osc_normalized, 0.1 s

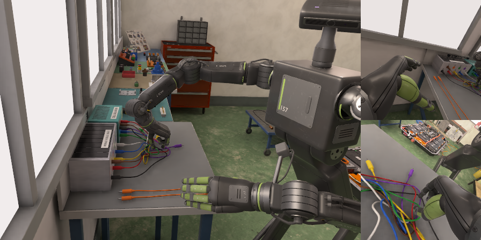R 449 -353 47, -2 -17 -98, -99 10 0, 12, tips 15 28 124, 15 66 126, 6 44 74, -10 40 66, -22 40 59. L 526 162 191, -2 -85 -53, -96 17 -23, 96, tips 15 12 123, 21 -106 124, 4 -106 125, -13 -107 122, -28 -104 102. Base. Camera 872 685 602, -42 -83 -36, -90 42 6

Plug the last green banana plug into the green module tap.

[-0.001, 0.007, -0.051, 0.016, -0.008, -0.029, 0.83, 0.000, 0.024, 0.000, 0.001, -0.029, 0.000, 0.000, 0.000, 0.000, 0.000, 0.000, 0.000, 0.000, 0.000, 0.000, 0.000, 0.000, 0.000, 0.000, 0.000, 0.000, -1.00, 0.000, 0.000, 0.000, 0.000, 0.000, 0.000, 0.000, 0.000, 0.000, 0.000, 0.000, 0.000, 0.000, 0.000, 0.000, 0.000, 0.000, 0.000]
